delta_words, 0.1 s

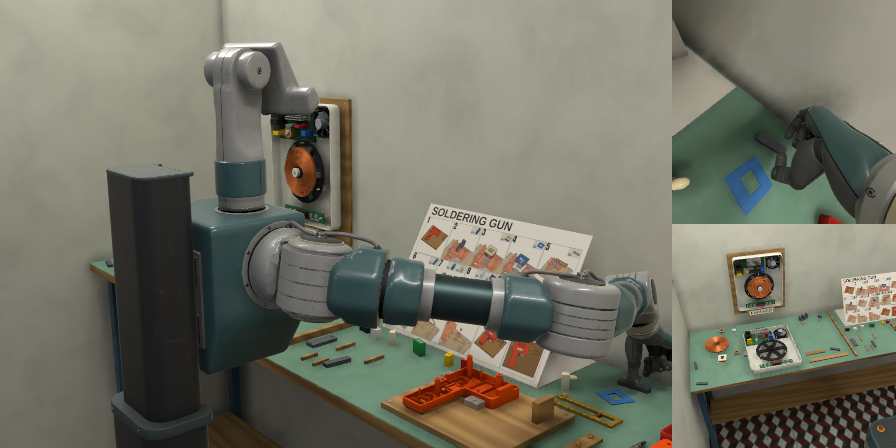R 546 588 1269, 1 100 0, 73 -1 68, 13, tips 17 27 106, 17 67 108, 6 44 74, -10 40 66, -22 39 60. Base. Camera 605, 0 22 98, 100 1 0

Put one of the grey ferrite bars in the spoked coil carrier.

R left 5 down 22 away 8 tipaway 0 open 1t500500501i499500500m500500500r500500500l500500500 B500500500
